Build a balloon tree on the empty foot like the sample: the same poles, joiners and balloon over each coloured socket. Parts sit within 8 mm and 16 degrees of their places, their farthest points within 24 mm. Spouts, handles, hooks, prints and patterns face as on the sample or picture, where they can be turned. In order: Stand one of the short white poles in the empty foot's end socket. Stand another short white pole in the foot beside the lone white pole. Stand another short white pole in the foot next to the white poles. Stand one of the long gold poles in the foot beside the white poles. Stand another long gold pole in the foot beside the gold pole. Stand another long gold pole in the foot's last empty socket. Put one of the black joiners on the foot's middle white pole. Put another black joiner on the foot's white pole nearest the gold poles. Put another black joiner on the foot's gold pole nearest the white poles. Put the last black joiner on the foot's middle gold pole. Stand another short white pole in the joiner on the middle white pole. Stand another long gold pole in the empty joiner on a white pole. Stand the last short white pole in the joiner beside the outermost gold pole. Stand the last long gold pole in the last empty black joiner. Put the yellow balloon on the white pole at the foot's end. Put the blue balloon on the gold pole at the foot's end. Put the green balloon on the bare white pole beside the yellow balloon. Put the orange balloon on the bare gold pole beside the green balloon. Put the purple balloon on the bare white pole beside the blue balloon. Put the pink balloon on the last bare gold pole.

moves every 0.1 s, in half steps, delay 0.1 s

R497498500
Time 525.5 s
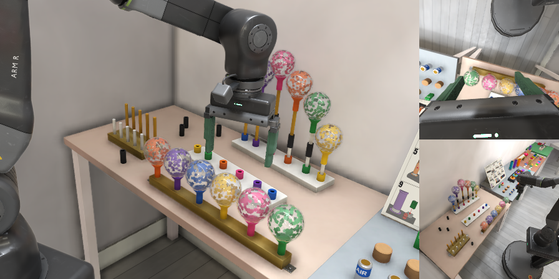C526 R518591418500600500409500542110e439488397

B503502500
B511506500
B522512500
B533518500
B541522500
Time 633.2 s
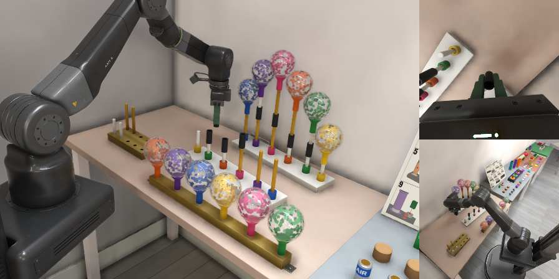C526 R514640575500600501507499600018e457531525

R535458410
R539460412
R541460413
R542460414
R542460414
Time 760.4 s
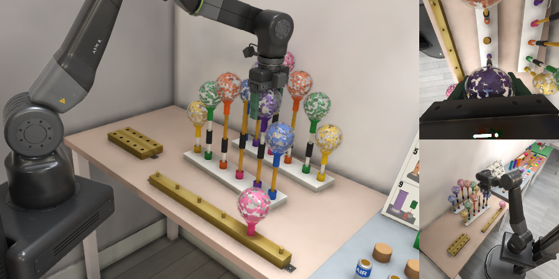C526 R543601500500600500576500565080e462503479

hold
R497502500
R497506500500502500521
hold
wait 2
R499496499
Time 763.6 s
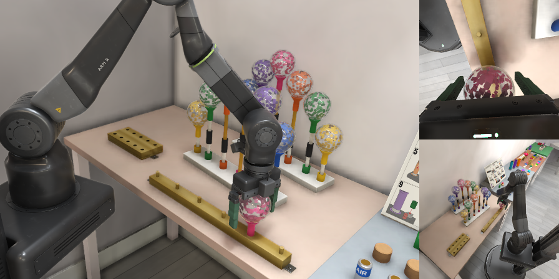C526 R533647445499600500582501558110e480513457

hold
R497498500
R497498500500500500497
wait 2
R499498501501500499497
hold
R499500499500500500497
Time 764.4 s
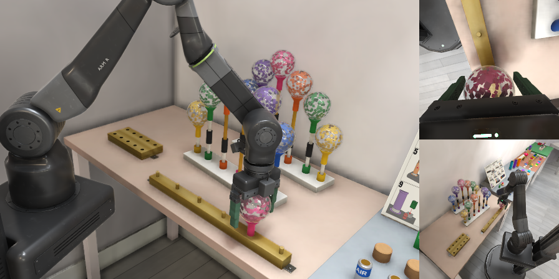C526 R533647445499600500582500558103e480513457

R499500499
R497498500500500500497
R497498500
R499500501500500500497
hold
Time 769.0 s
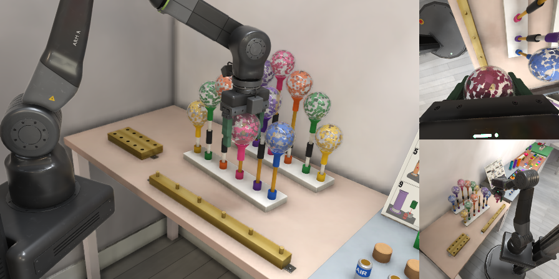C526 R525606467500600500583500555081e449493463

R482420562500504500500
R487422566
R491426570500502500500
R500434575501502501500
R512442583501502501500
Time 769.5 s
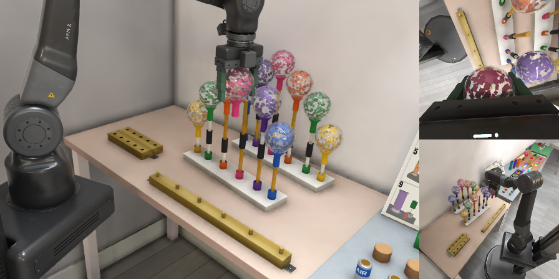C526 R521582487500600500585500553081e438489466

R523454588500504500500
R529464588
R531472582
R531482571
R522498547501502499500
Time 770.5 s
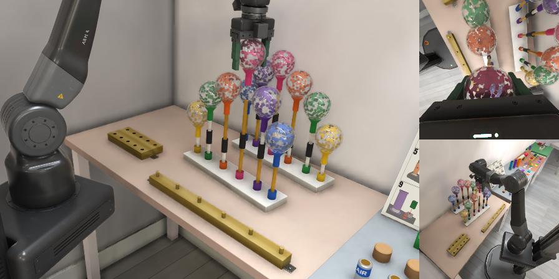C526 R531573515500600500586500550081e448496479

R497512497
R497524497
R497536497
R496540499
R496534499
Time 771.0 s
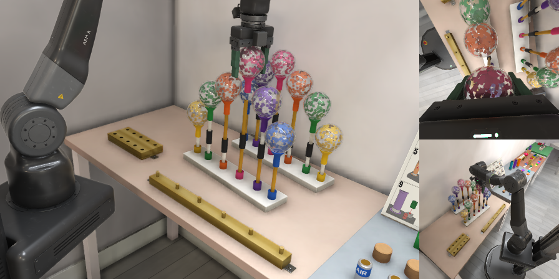C526 R531579515500600500586500550081e449496480

R497522500
R497512497
R497506497
R497506500
R497508500
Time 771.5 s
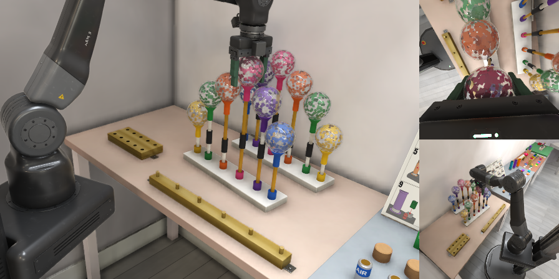C526 R531584515500600500586500550081e450497481

R497510500
R496512499
R496514499
R496514499
R499514499
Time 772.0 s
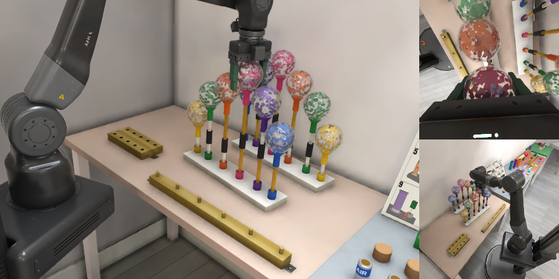C526 R531588515500600500586500550081e451497481

R499512499
R496512499
R496512499
hold
hold
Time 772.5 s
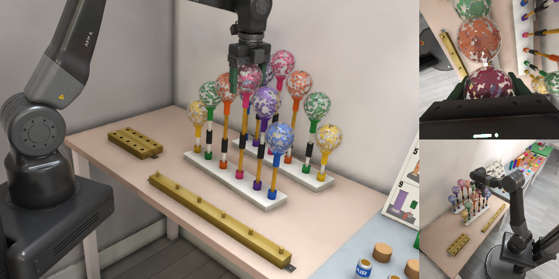C526 R531589515500600500586500550081e451498481

R497506500
R497500500
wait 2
R499502499
R499506499501500501519
hold
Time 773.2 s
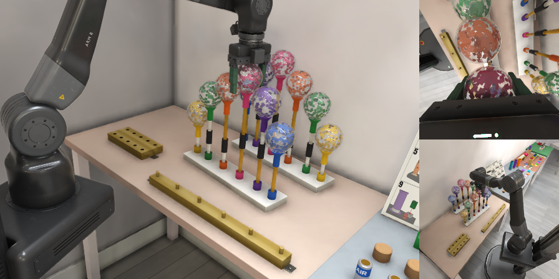C526 R531589515500600500586500550081e451498481

R497506500500500500500
hold
hold
hold
R497498497
R497484497
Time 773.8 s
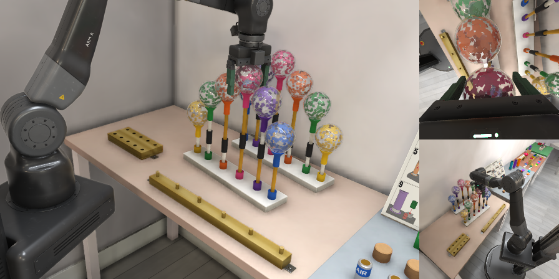C526 R531590515500600500586500550100e451498482

R497466500
R497444500
R494426497
R482414490
R471412482
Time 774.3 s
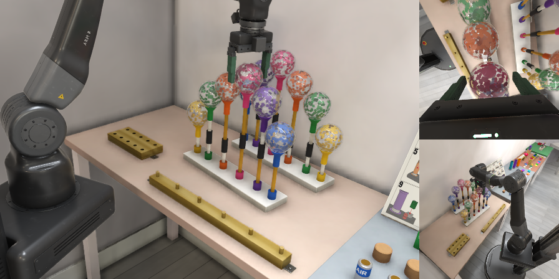C526 R531579515500600500586500550100e448496480

R459420477
R458436475
R464454481
R472470486
R485486492
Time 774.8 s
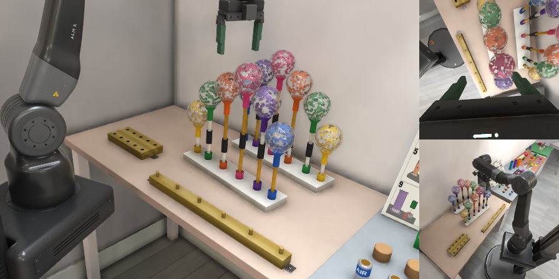C526 R522560510500600500586500550100e438490472

hold
hold
hold
hold
hold
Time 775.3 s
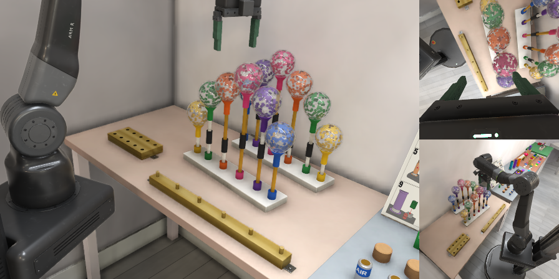C526 R520558509500600500586500550100e436489471

hold
hold
hold
hold
hold
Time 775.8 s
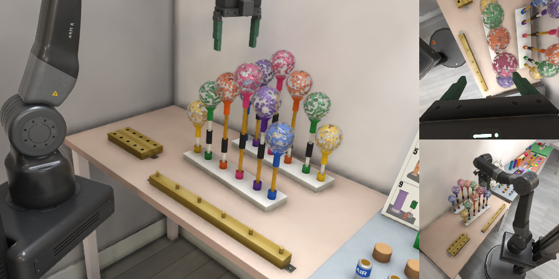C526 R520558509500600500586500550100e436489472

hold
hold
hold
hold
hold
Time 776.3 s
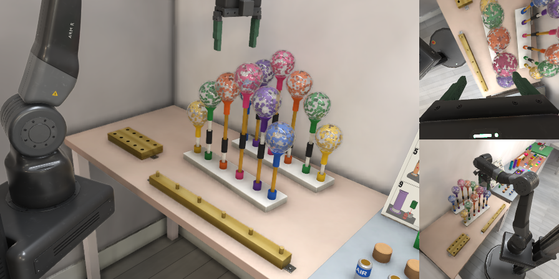C526 R520558509500600500586500550100e436489472

done
